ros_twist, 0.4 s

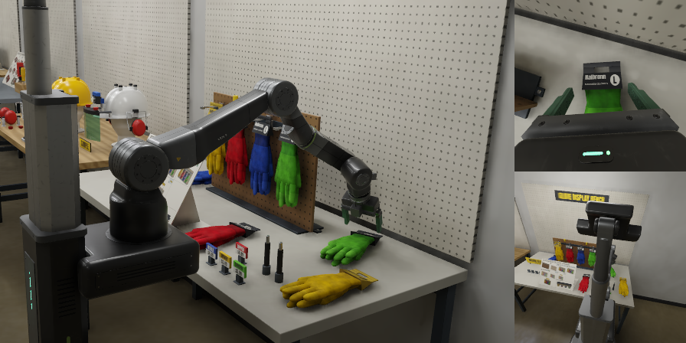R 842 -31 70, 43 21 -88, 39 -92 -3, 103. Base. Camera -533 -1320 718, 57 78 -25, 81 -58 4

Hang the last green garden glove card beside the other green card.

twist: {linear: {x: 0.051, y: 0.019, z: -0.007}, angular: {x: -0.18, y: 0.26, z: -0.01}}
gripper: {position: 0.103}
cmd_vel: {linear: {x: 0.000, y: 0.000}, angular: {z: 0.000}}
